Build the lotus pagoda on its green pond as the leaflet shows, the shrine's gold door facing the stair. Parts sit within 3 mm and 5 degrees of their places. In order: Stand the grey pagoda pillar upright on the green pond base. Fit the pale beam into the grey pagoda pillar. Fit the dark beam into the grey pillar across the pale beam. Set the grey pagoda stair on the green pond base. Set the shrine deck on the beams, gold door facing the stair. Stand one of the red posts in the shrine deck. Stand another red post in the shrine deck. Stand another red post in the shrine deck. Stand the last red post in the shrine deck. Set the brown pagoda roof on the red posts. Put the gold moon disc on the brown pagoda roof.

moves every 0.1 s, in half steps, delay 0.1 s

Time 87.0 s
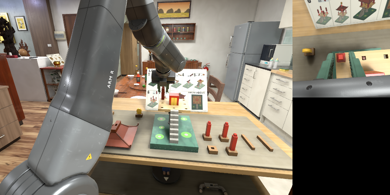C520 R522561440507583555599500487030e486466334

R504468463500500500510
R521478453
R537490438
R553500425
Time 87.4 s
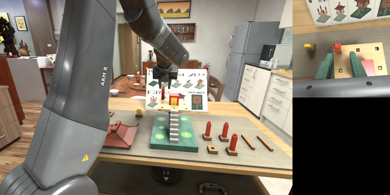C520 R523555434508583555599500487033e484463327

R561506419500498500500
R564510416
R565514418
R565516418
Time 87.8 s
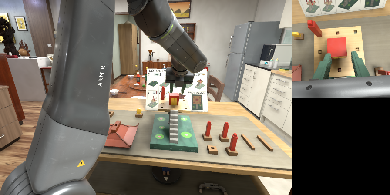C520 R538556415507583556599500488040e486461319

R565518418
R565520421
R565522421502498499500
R566522422
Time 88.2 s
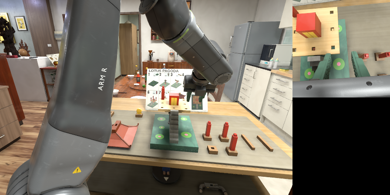C520 R553560397507583556599500488040e492461313

R566524422
R567526424
R567528424
R564530429
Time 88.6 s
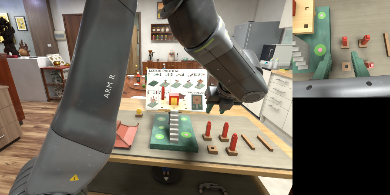C520 R568565380506582557599500489040e501464309

R560532437
R551536455
R541538471
R524532489500498500500
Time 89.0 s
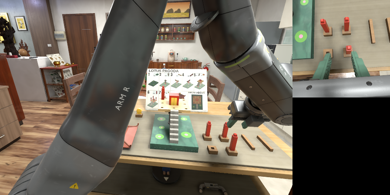C520 R582573366506582557599500489040e512469305

R510526503
R502520509499500498500
R500514510
R498506507
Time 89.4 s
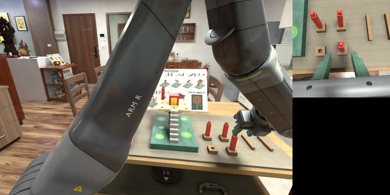C520 R586579365506582557599500490040e517473306

hold
R497498500
hold
R498502501
R499516511500502500500
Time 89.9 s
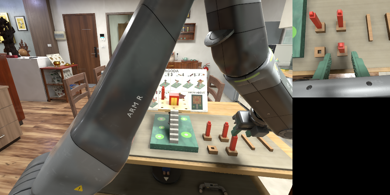C520 R586580367506582556599500490040e518473307

R502532522503504500500
R501538527
R501540527500502500500
R500532523
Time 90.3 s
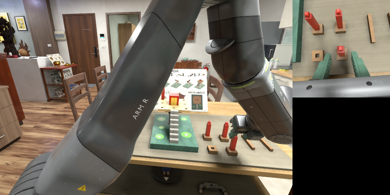C520 R587586371507582557599500488040e522476310

R500522516
R500512510
R499508506
hold
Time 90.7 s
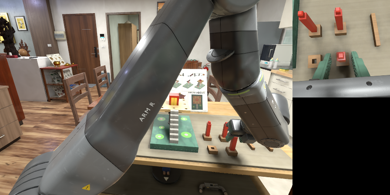C520 R587592375507582557599500487040e525479313

hold
hold
R498498501502500499460
hold
hold
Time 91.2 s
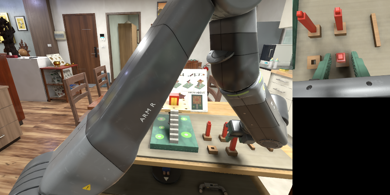C520 R587593375507582557599500487040e525480313

hold
hold
hold
hold
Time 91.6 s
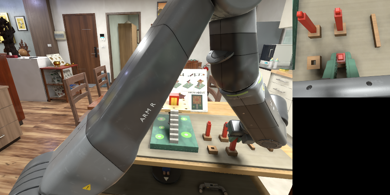C520 R587593375507581557599500487015e525480313

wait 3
R499482498
R497464500
R492446506
R488434517
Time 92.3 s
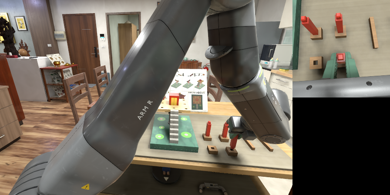C520 R587589375508581557599500487015e523478313

R476428537
R465428556
R456436570500500500500
R454446577
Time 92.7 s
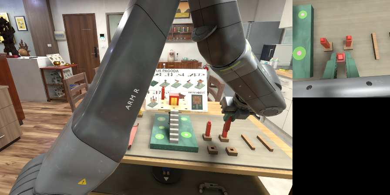C520 R582574383508582557599500487015e514472313

R452452581
R450454582
R447460582
R447462582
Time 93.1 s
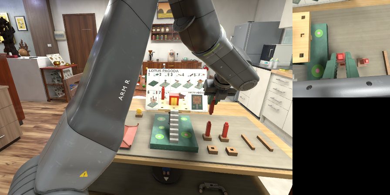C520 R570562403508582557599500487015e505468319

R449466584
R447470585
R449474581
R453480576
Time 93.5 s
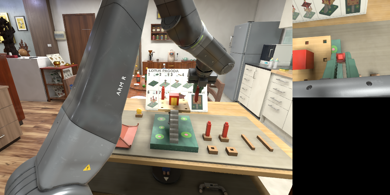C520 R559555422508582557599500487015e500468325

R459490565
R467500552
R478510530
R487516513
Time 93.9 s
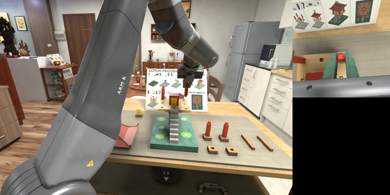C520 R551554436507582557599500487015e498470332

R492516503
R497514500
hold
hold
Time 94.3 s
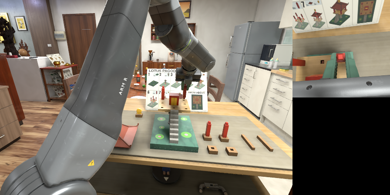C520 R550558437507582557599500487015e499471334

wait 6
R496500498
R494504499
R496506501
R497508500
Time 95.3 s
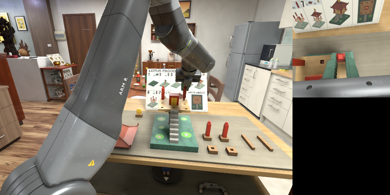C520 R550558437507582557599500487015e499471335

R496508498
R496506498
R498506497
R498508497
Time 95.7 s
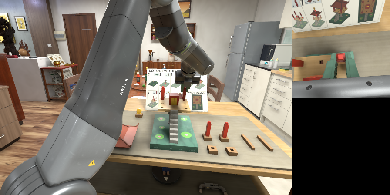C520 R550561437507582557599500487015e499472335

R499506498
hold
hold
R496498498500500500515
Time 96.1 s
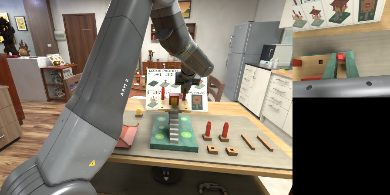C520 R550562437507582557599500487015e500472336

hold
hold
hold
hold
hold
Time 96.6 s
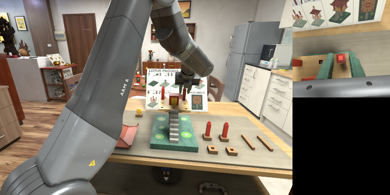C520 R550562437507582557599500487030e500472336

R499494496
R497482487
R495470478
R495462468
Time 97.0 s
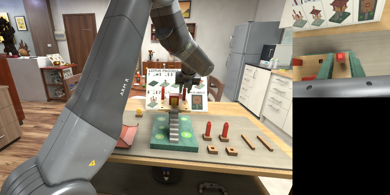C520 R550561436507582557599500487030e499471335

R499466460500500500510
R509482447
R520502431499500498500
R528522419497500500500
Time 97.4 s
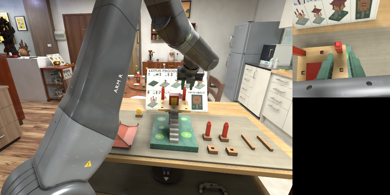C520 R551555427507581557599500487030e496467328

R535534412
R539542411497498500500
R539548413
R535550419497500500500
